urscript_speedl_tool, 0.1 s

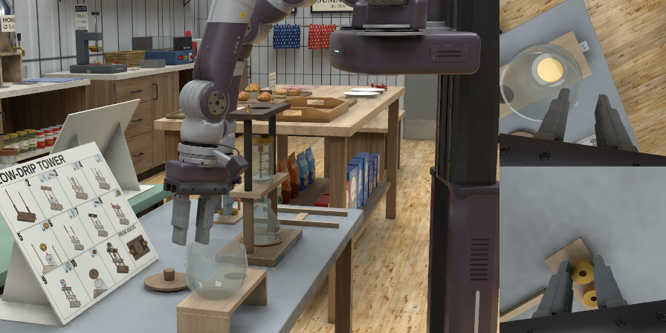R -77 494 2067, 0 100 0, -77 0 63, 29. L -99 346 1258, -11 99 -8, -79 -14 -60, 34. Base. Camera 527, 0 18 98, 100 1 0

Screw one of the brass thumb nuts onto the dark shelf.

speedl(in_tool([-0.004, -0.005, -0.005, 0.00, 0.00, 0.00]), a=5) # right
rq_move(199) # right
speedl(in_tool([0.000, 0.000, 0.000, 0.00, 0.00, 0.00]), a=5) # left
rq_move(162) # left
set_base([0.000, 0.000, 0.00])
